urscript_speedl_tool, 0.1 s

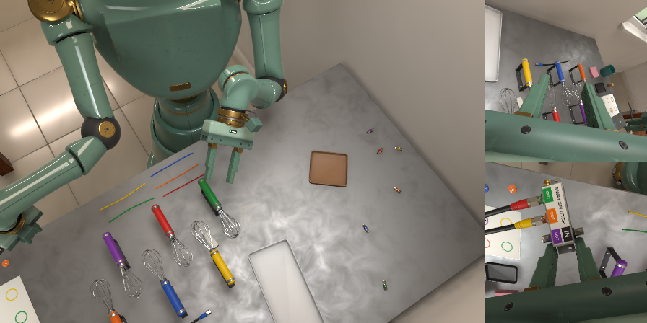R -532 1150 307, -4 100 3, 56 0 83, 25. L -56 992 398, -21 48 -85, -88 -47 -5, 44. Base. Camera 1337, 0 92 40, 100 0 0

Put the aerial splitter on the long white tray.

speedl(in_tool([0.000, 0.000, 0.000, 0.00, 0.00, 0.00]), a=5) # right
rq_move(255) # right
speedl(in_tool([0.000, 0.000, 0.000, 0.00, 0.00, 0.00]), a=5) # left
rq_move(153) # left
set_base([0.003, 0.003, 0.26])
